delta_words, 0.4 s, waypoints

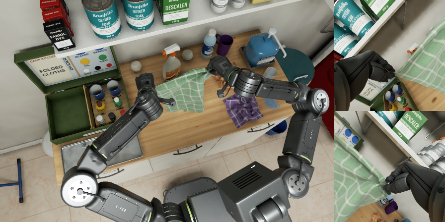R 177 779 485, -20 91 35, -44 -41 80, 0, tips 12 31 105, 19 43 106, 1 44 107, -11 38 102, -23 40 92. L -60 778 414, -5 95 31, 15 31 -94, 0, tips 13 -35 104, 18 -44 106, 3 -34 103, -10 -38 102, -23 -40 92. Base. Camera 2077, 1 93 37, 100 -1 0

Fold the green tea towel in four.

R up 49 tipaway 0t504531485i496482491m503490494r500500500l500501500 L left 1 up 48 near 1 open 1t503475487i498517492m500503498r500500500l500500500 B500500500
